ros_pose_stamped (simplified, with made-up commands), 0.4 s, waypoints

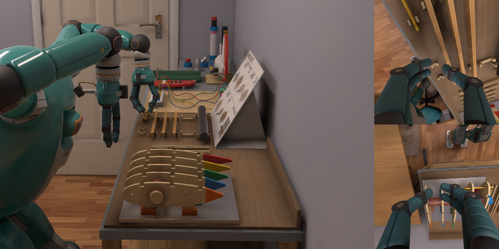R 315 -307 201, 0 0 -100, 0 100 0, 15, tips 0 -17 146, 12 15 147, -12 15 146. L 350 382 90, 9 -15 -99, 91 -40 14, 20, tips 0 19 146, 12 -18 146, -12 -18 147. Base. Camera 504 -1585 628, 0 96 -29, 100 0 1
right_pose: {position: {x: 0.3153, y: -0.3066, z: 0.2010}, orientation: {x: -0.002, y: -1.000, z: 0.002, w: 0.001}}
right_gripper: {position: 0.0147}
right_thumb: {thumb_x: 0.0000, thumb_y: -0.0166, thumb_z: 0.1457}
right_index: {index_x: 0.0115, index_y: 0.0153, index_z: 0.1465}
right_middle: {middle_x: -0.0115, middle_y: 0.0152, middle_z: 0.1462}
left_pose: {position: {x: 0.3500, y: 0.3816, z: 0.0898}, orientation: {x: 0.836, y: 0.541, z: -0.005, w: 0.086}}
left_gripper: {position: 0.0204}
left_thumb: {thumb_x: 0.0000, thumb_y: 0.0193, thumb_z: 0.1457}
left_index: {index_x: 0.0115, index_y: -0.0180, index_z: 0.1464}
left_middle: {middle_x: -0.0115, middle_y: -0.0184, middle_z: 0.1466}
base: {forward: 0.0000, left: 0.0000, turn_left: 0.000}

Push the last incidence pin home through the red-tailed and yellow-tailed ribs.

right_pose: {position: {x: 0.3154, y: -0.3068, z: 0.2007}, orientation: {x: -0.002, y: -1.000, z: 0.001, w: 0.002}}
right_thumb: {thumb_x: 0.0000, thumb_y: -0.0165, thumb_z: 0.1452}
right_index: {index_x: 0.0115, index_y: 0.0154, index_z: 0.1465}
right_middle: {middle_x: -0.0115, middle_y: 0.0144, middle_z: 0.1461}
left_pose: {position: {x: 0.3440, y: 0.5447, z: 0.0730}, orientation: {x: 0.833, y: 0.547, z: -0.004, w: 0.081}}
left_gripper: {position: 0.0201}
left_thumb: {thumb_x: 0.0000, thumb_y: 0.0190, thumb_z: 0.1455}
left_index: {index_x: 0.0115, index_y: -0.0177, index_z: 0.1465}
left_middle: {middle_x: -0.0115, middle_y: -0.0189, middle_z: 0.1464}
base: {forward: -0.0001, left: 0.0001, turn_left: 0.000}
